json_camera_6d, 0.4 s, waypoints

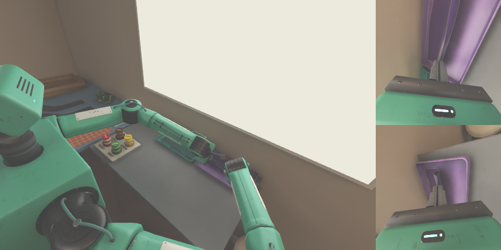R 253 248 824, 32 40 86, -54 82 -18, 2. L 121 176 914, 33 40 85, -54 83 -17, 2. Base. Camera 725, 5 -82 -57
{"right": {"position": [0.253, 0.248, 0.824], "rotation": [0.774, 0.410, -0.482, -0.544, 0.820, -0.178], "gripper": 0.002}, "left": {"position": [0.121, 0.176, 0.914], "rotation": [0.774, 0.400, -0.490, -0.537, 0.826, -0.174], "gripper": 0.002}, "base": [0.000, 0.000, 0.000]}

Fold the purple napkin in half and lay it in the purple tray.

{"right": {"position": [0.237, 0.285, 0.828], "rotation": [0.774, 0.407, -0.485, -0.573, 0.777, -0.262], "gripper": 0.002}, "left": {"position": [0.104, 0.212, 0.916], "rotation": [0.776, 0.400, -0.488, -0.565, 0.784, -0.256], "gripper": 0.002}, "base": [0.000, 0.000, 0.000]}
